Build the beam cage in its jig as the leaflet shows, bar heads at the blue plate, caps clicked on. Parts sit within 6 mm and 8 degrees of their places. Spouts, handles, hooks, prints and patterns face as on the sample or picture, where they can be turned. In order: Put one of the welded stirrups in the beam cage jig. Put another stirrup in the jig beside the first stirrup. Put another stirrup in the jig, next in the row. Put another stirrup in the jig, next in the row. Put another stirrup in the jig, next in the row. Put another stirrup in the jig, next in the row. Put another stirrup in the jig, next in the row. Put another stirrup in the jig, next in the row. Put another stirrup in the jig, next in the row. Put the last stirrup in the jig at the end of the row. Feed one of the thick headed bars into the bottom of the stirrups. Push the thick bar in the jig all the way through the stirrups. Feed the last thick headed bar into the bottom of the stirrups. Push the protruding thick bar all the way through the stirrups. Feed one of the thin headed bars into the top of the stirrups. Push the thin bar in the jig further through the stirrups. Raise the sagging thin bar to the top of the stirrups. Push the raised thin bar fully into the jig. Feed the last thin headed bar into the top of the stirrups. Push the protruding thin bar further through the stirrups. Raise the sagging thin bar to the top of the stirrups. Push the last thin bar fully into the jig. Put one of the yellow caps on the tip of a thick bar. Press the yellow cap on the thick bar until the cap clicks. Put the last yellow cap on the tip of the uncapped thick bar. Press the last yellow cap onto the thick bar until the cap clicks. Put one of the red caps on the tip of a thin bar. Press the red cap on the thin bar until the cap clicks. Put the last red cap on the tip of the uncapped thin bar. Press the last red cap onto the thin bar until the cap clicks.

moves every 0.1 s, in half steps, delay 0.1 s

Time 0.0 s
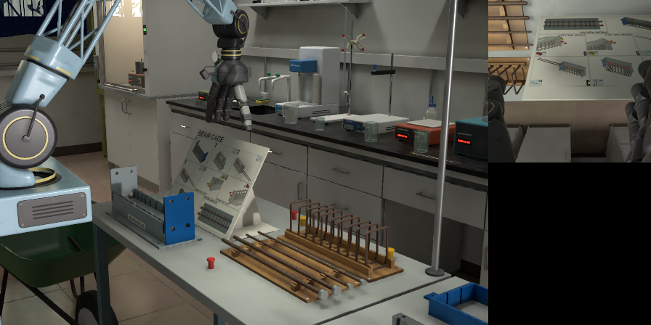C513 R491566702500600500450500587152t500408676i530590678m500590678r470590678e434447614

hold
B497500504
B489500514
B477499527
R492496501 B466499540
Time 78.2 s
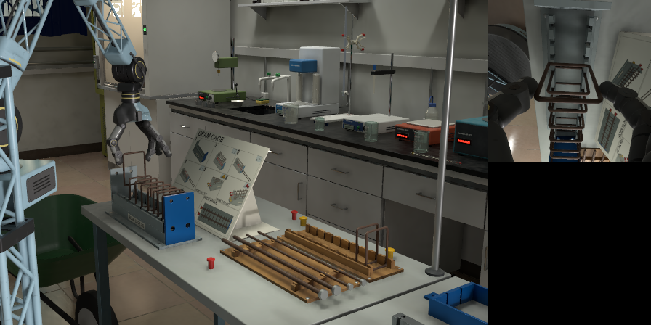C513 R411602732501600497583500555076t500448676i530602672m500547678r470608670e375447662

R500518498
hold
hold
hold
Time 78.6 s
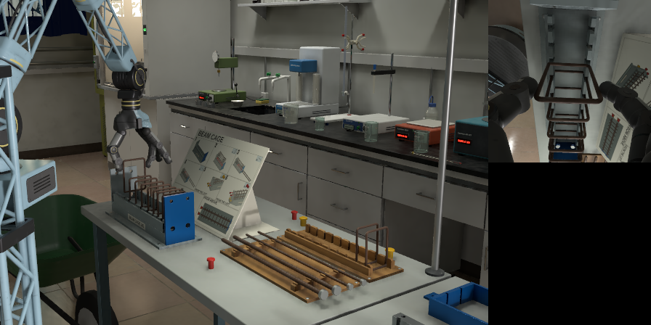C513 R411606731501600498583500555076t500448676i530602672m500547678r470608670e377449665

R500516502500500498500
R502532502i500502500m500494499
R502540502t500504500i500503499r500500499
R502540500t500503500i500504498m500495500r500501499
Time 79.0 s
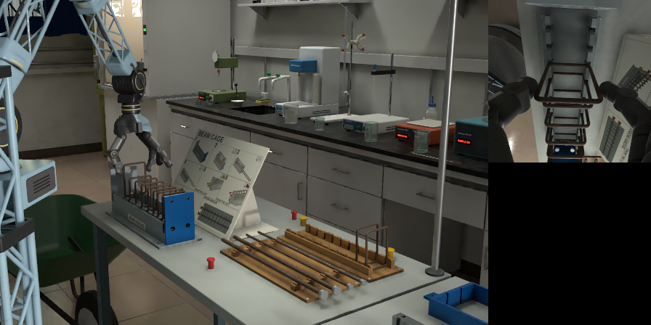C513 R412612732502600498583499555076t500448676i530604671m500548678r470608670e378451669

R500536498i500504498
R498532500i500504497r500502499
R498520500i500504498r500502499
Ri500503498m500495499r500502499
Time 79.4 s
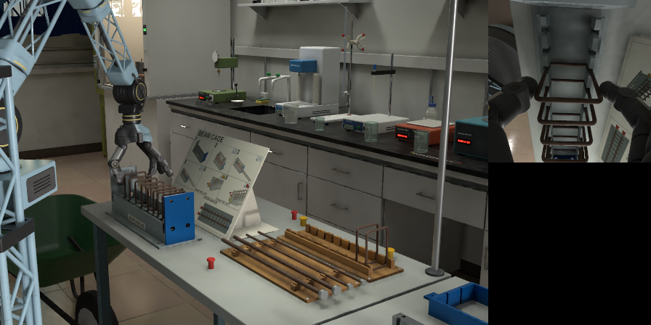C513 R411618732502600498583500555076t500448676i530608669m500548678r470609669e379454672

Rr500502499
Ri500501499r500501499
Rt500502500m500497500
Rt500501500m500499500
Rt500499500i500500501m500501500r500500501
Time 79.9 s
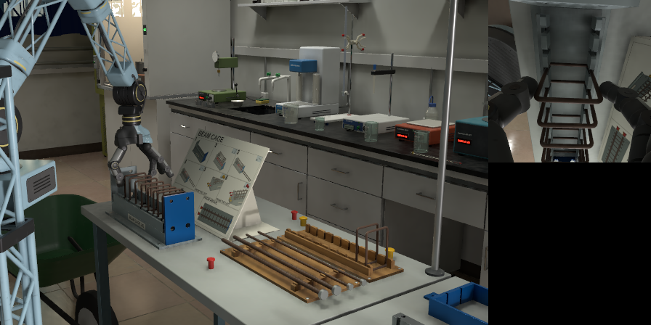C513 R411619732502600498583499555077t500448676i530611667m500548678r470611667e379455673

hold
R500496500t500499500m500501500
R500476500t500498500i500499500m500501500
R502452500t500496500i500499500m500503500
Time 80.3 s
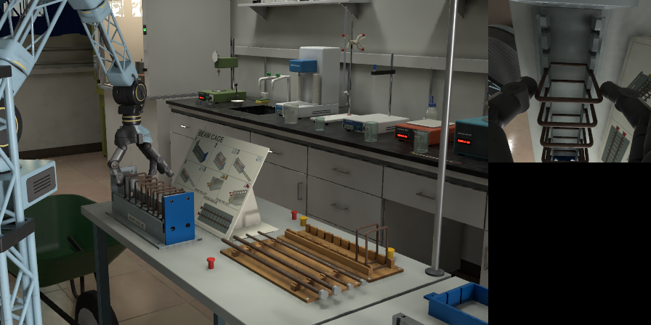C513 R411617732502600498583499555079t500447676i530611668m500549678r470611668e379454672

R511424492t500494500i500501499m500506500r500504497
R527406481498500500500t500496500i500506496r500508494
R554408464i500515489r500508494
R578422449i500515488r500508493
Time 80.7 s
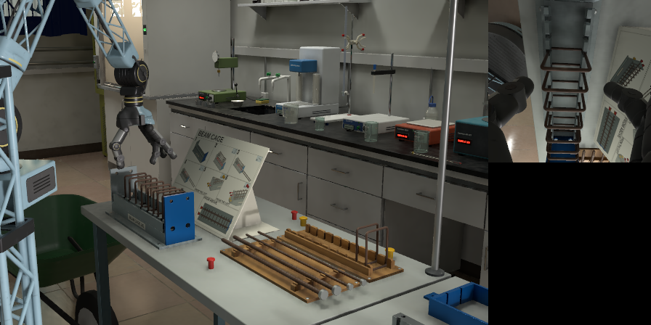C513 R417598728502600498583499555089t500443676i530612667m500555678r470617663e376445659

R595438438i500509492r500506495
R600448435i500508493r500505496
R604458433500500500500i500503497e532488452
R606464432r500504496
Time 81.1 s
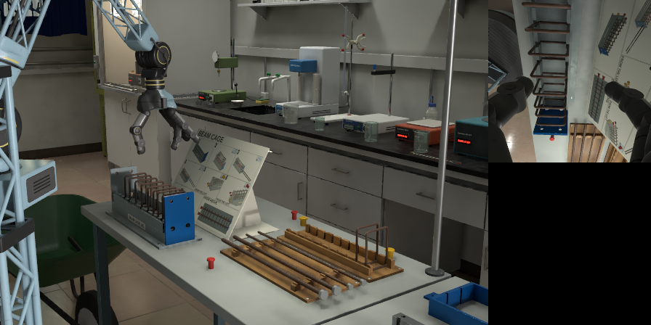C513 R439586714502600498583500555089t500443676i530620661m500555678r470622660e382441648

R607472430500500500500i500505496
R605476430i500503497
R607482430500500500500i500503497r500505496
R609486428i500505496r500503497
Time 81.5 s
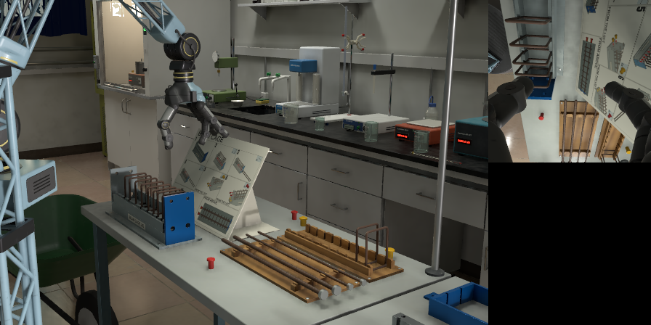C513 R462581699501600498583500556089t500443676i530618663m500555678r470622660e389442641

R609490430i500503497r500503497
R607492430
R607496430i500505496
R607500430500500500500i500505496
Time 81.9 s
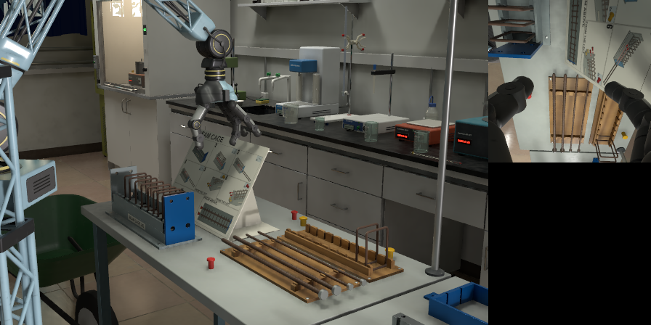C513 R483579685501600498583500556089t500443676i530617664m500555678r470625657e398444639

R609504430
R609506430i500505496
R607510430i500504496
R607514430i500503497
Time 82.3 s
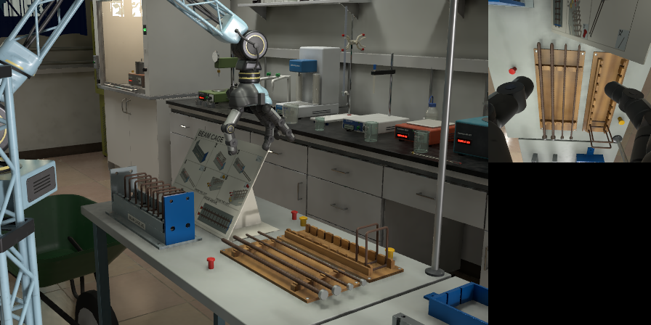C513 R510581668500600498583501556089t500443676i530622659m500555678r470625657e415453635

R607518430502500498500i500503497
R605522430i500504496
R605526430e576558468
R605528430502500500500
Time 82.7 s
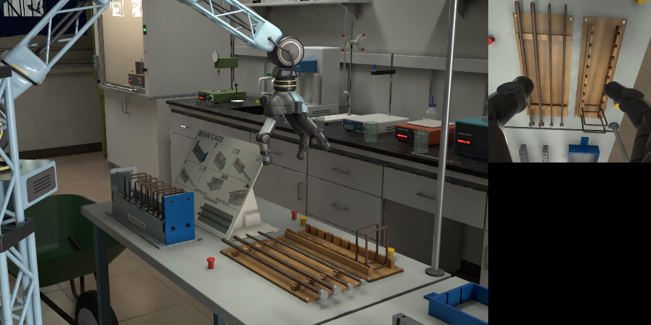C513 R530585655500600499583500556089t500443676i530622660m500555678r470625657e427461632

R605534430i500503497
R604540433
R600546435
R596550436
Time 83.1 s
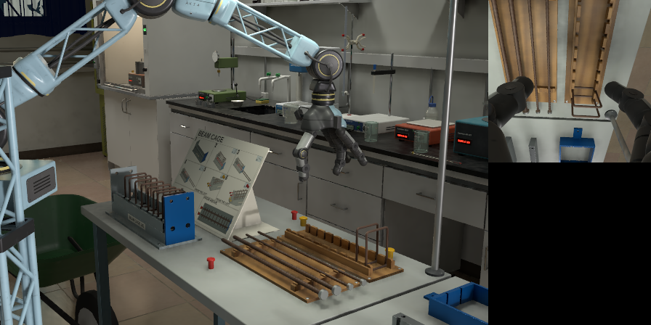C513 R553592640499600500583501556089t500443676i530621660m500555678r470625657e445478625

R589556441i500503497
R580560449
R568568457
R557578465i500503497
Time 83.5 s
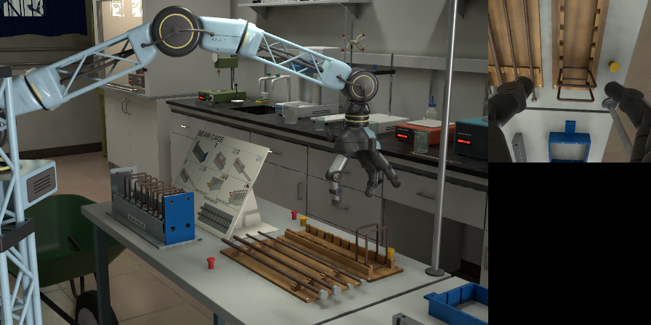C513 R572605628499600500583501556089t500443676i530620661m500555678r470625657e460501619

R539580477
R519574491i500503497
R504560499i500503497
R498548502i500503497
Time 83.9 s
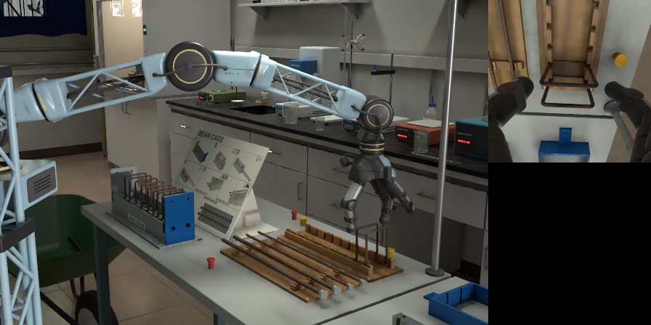C513 R579623623500600500583500556089t500443676i530618663m500555678r470625657e468522616

R500532502500500500500i500503497
R500514500i500503497
R498502500i500504496
hold
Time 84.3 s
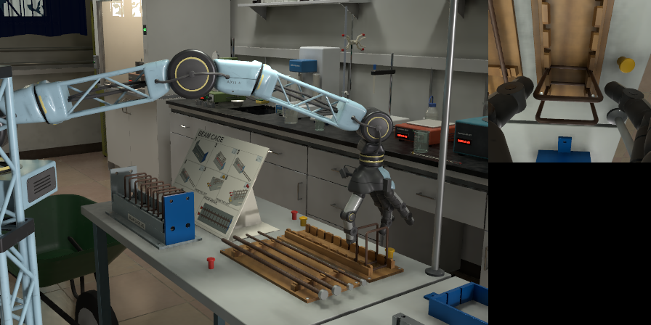C513 R579627623499600500583501556089t500443676i530616665m500555678r470625657e468525616

Ri500506495
hold
R500498500t500501500i500509492m500498500
Rt500505500m500495500
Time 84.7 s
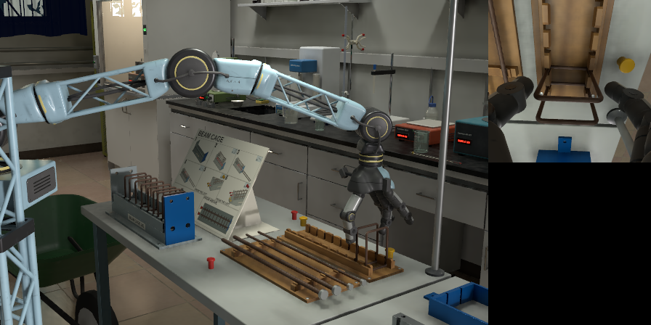C513 R579627623500600500583500556089t500443676i530618663m500555678r470625657e468524616

Rt500508500m500491500
Rt500511500m500489500
Rt500511500m500490500
Rt500500499i500504496m500498500r500499501
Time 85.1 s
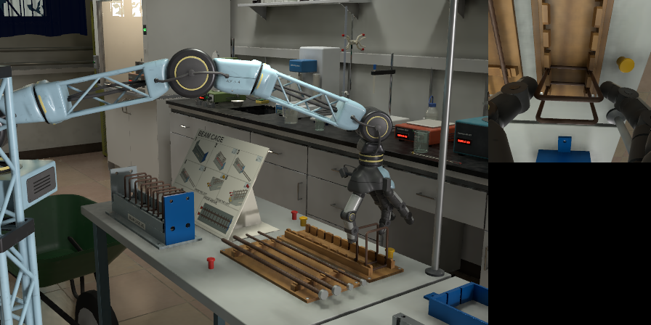C513 R579627623500600500583500556076t500449676i530620661m500549678r470625657e468524616

Rt500502499i500501499m500493499r500493506
Ri500497502
R500494500t500505500i500496503m500492499r500492506
R500472500i500497502r500492506
R496446501i500499500r500492506
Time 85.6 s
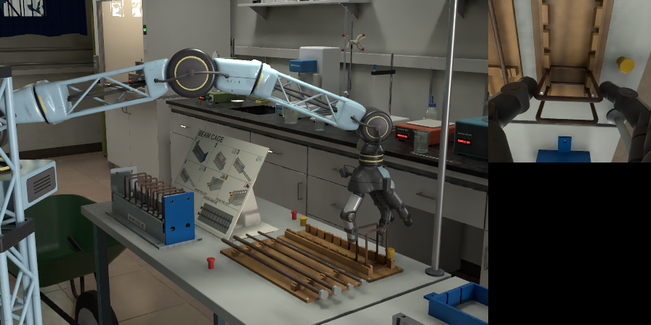C513 R579627623500600500583500556076t500448676i530614666m500547678r470618662e468524616

R484418503r500492505
R470402505i500503498r500492505
R453408512
R440426519r500495503e455396518
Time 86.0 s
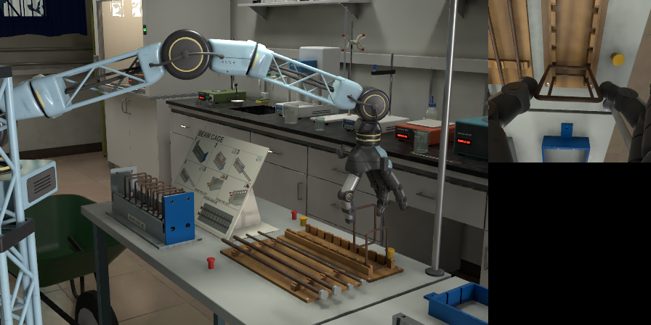C513 R575609624500600500583500556076t500448676i530609670m500548678r470607670e462505617

R432436526e447398524
R423436534500502502500e441398523
R411438538e434400520
R403442548500500502500e427402523
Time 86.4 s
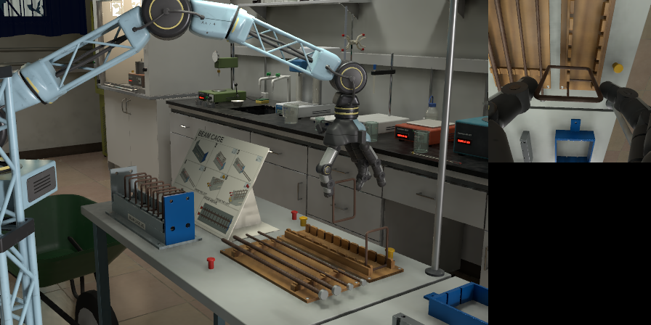C513 R559595630500600500584500555076t500448676i530612667m500548678r470604672e448481621

R396446557
R394450566
R392456568
R393464570501500504500
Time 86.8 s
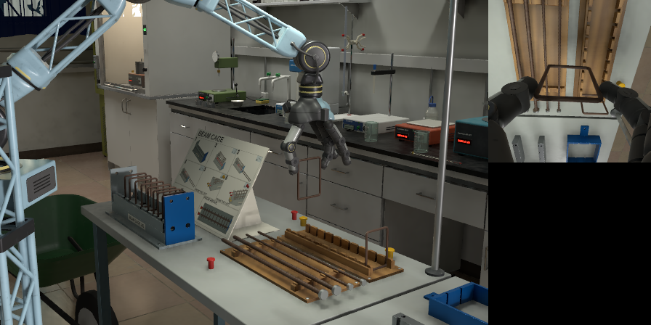C513 R536584643501600500583499555076t500448676i530613667m500548678r470604672e430462627

R393468572
R393472574
R394474578500500502500
R394478578
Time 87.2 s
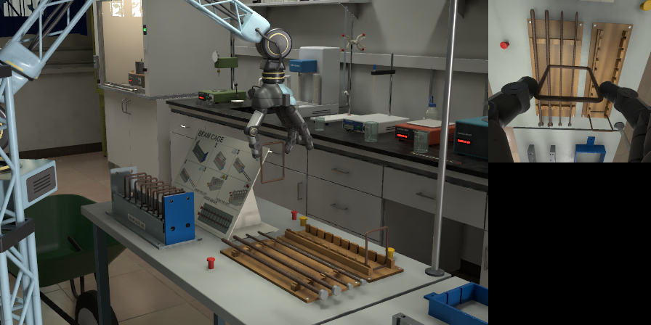C513 R516578656500600501583500555076t500448676i530613667m500548678r470603672e417453630

R394482578
R394486580
R397490581502500502500
R397492581
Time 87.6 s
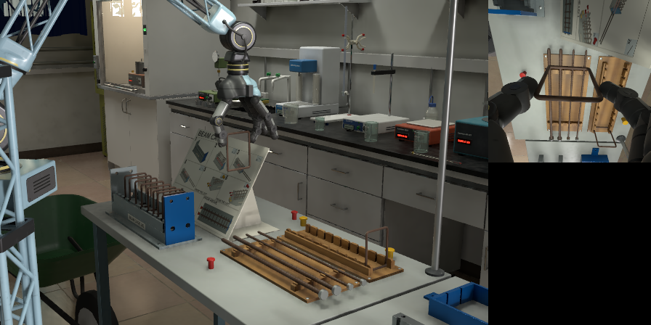C513 R493574673500600501583500555076t500448676i530613667m500548678r470603672e402444633

R396494579
R397496581
R397500583501500504500
R399502583
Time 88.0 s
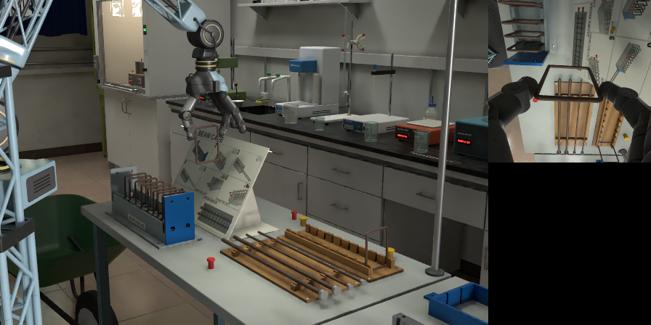C513 R467572693500600502584499555076t500448676i530613667m500548678r470603672e387439637

R399506583
R399508583
R397512583
R399516583
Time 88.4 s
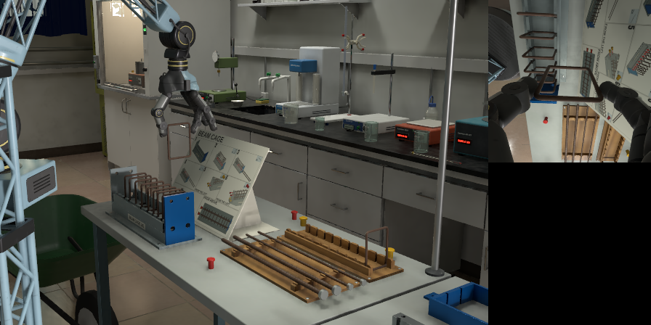C513 R448574709499600502584500555076t500448676i530613667m500548678r470603672e381438640

R401520583
R401526581e485510531
R402534576502498502500e488514537
R406554568
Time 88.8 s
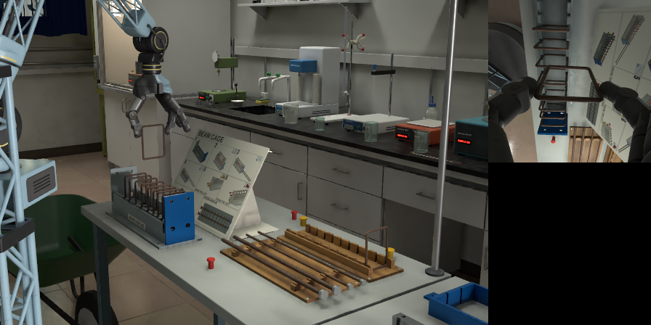C513 R423579729499600502584500555076t500448676i530613667m500548678r470603672e376440650

R416572554502500502500
R444590528
R474596505
R493578495
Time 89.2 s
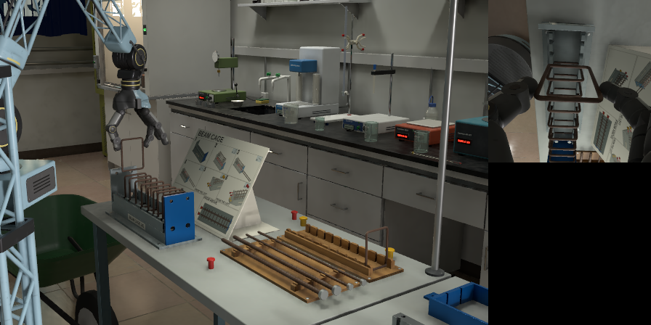C513 R408593738498600502583500555076t500448676i530613667m500548678r470603672e375445659

R499552496
R499526496
hold
hold
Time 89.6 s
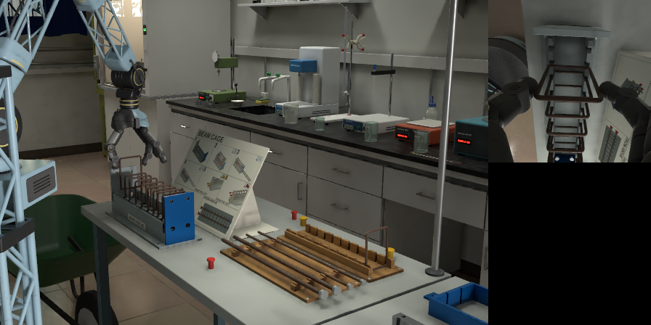C513 R407606738498600503583500555076t500448676i530613667m500548678r470603672e378449666

hold
R500516502500500498500
R500534502497500496500t500504500m500494500r500501500
R498542502i500501499r500502499
